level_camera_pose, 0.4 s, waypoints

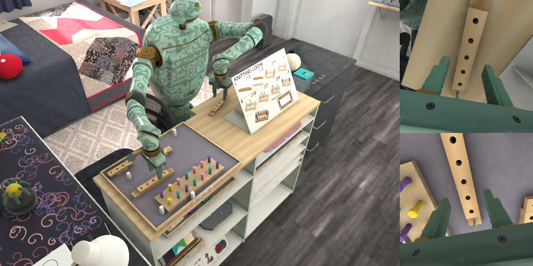R -202 984 851, 0 100 0, -67 0 74, 50. L 90 985 1385, 0 100 1, 86 0 -50, 49. Base. Camera 1050, -1 67 74, 100 2 0
R450746463500600500433500574050 L522746596500600501586500450049 B500500500

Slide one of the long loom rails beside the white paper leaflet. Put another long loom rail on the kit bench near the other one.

R451757463500600500433500574050 L522759596
